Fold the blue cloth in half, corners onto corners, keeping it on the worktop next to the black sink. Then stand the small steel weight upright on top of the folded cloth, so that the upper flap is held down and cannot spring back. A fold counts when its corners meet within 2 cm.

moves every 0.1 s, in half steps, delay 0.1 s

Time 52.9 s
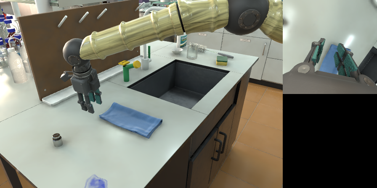C529 R449610432499596527544476586047e565523400

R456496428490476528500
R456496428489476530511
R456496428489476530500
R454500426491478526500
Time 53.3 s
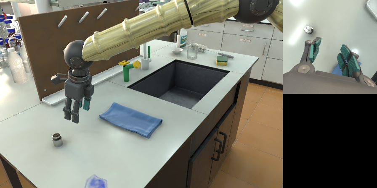C529 R439609417475595518532490594069e567516397

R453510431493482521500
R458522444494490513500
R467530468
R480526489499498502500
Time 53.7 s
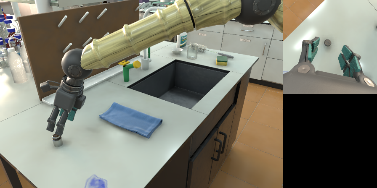C529 R429611403459591509520499598069e566519395

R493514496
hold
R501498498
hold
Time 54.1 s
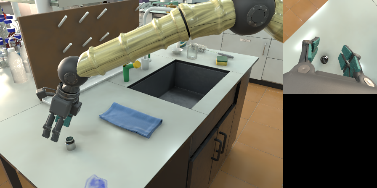C529 R427614402459591509519499598069e565524395

hold
R511502496499500494500
R525504492496500486500
R540510486495500478500
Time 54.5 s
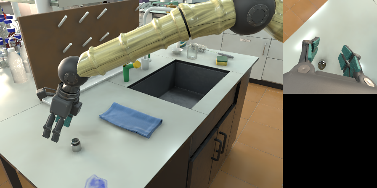C529 R428615401460591508519499598069e565524395

R550520484494500469492
R543536486494500472500
R528548492497500479489
R511546496497500487500
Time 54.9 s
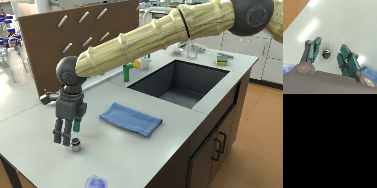C529 R436619398477597504519500598061e564526396

R501538498
R497518500
R500506500
hold
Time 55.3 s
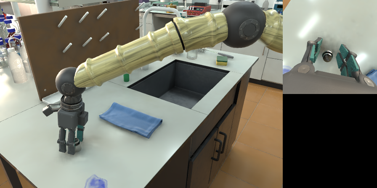C529 R438627398483598503519500598055e562533396

hold
R516498493500500500495
R530498489500500500460
R523494491500500500460
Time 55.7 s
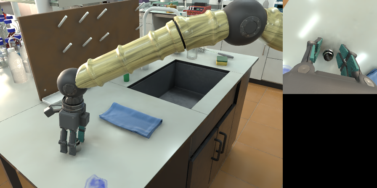C529 R440628397483598503519500598055e562531396

R509496495500500500460
hold
R500502500
R500496500500500500460
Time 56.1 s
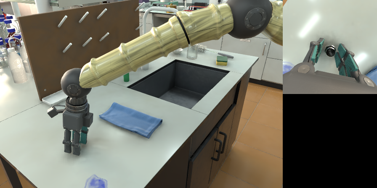C529 R442627396483598503519500598034e564526395

R501496498500500500490
R500498500500500500490
R500498500500500500490
hold
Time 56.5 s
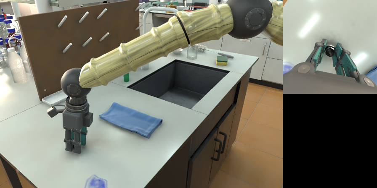C529 R442627396483598503520500598029e564526395

hold
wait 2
R503480500
R506460502
R520440516
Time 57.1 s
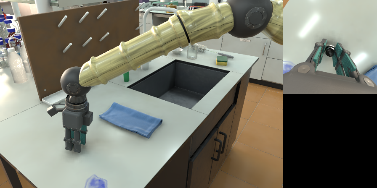C529 R442625396483598503520500598029e564526395

R537434533
R559452551
R573478562500500500500
R579496570
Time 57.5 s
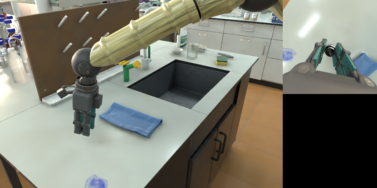C529 R451614405482598503520501598029e570510399

R579496570
R579496570501500498500
R578496569
R579500570
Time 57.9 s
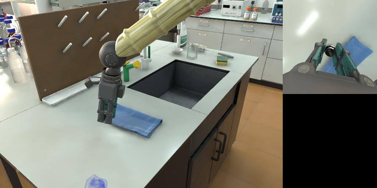C529 R468614420482598503519500598029e579495409

R576504568
R564518555
R545532540
R526538522
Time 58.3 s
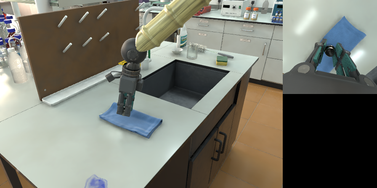C529 R483617433482598503519500598029e587486418

R511532509
R503516503
hold
hold
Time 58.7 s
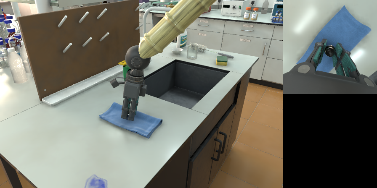C529 R486623435483598503519500598029e586488421

hold
hold
hold
R500496497
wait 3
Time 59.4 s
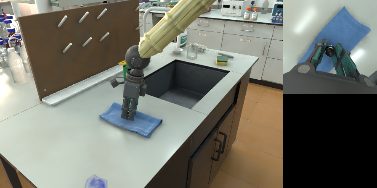C529 R485623435482598503519500598029e586488420

R501500498
R501506498
R500508500
R500510500
R501508498
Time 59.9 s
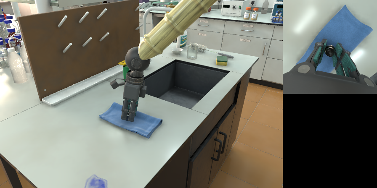C529 R485625435483598503519500598029e586489420

R501508498
R501510498
R501496498
hold
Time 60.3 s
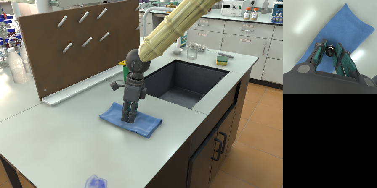C529 R485626435482598504519500598029e585490420

hold
R500500500
hold
hold
R500500500500500500526
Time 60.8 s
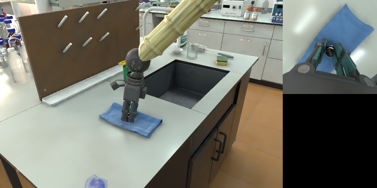C529 R485625435482598503519500598029e585489421

hold
hold
hold
R501496498
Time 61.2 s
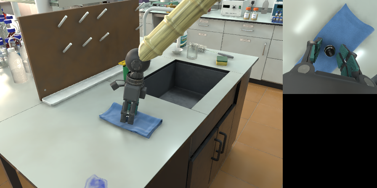C529 R485626435483598503519500598055e585489421

R501482498
R500464500
R500438500500500500503
R501418498500500500513
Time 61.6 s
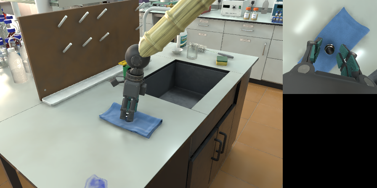C529 R485620435482598503519500598055e587487421

R501406498
R501402498501500498508
R501406498
R501416498500500500503
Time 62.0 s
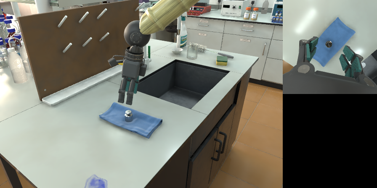C529 R485600435482598504519500598077e594478420

R500436500
R500458500
R498480499
hold
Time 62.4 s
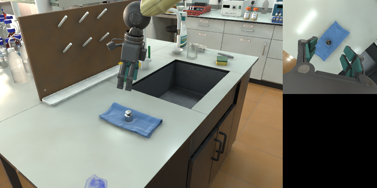C529 R485588435482598503519500598080e600473419

hold
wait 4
R502500501
hold
hold
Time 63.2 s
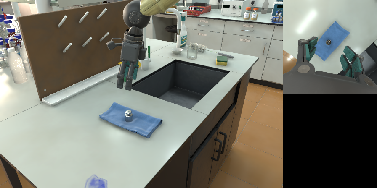C529 R485588435482598503519500598080e600473419

hold
hold
hold
hold
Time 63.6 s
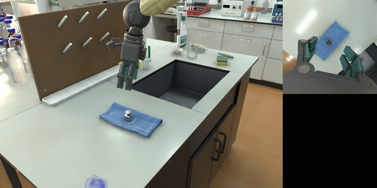C529 R485588435482598503519500598080e600473419

hold
hold
hold
hold
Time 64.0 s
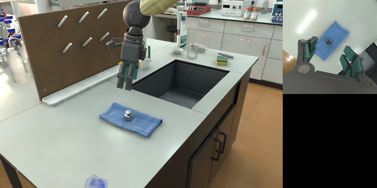C529 R485588435482598503519500598080e600473419

done
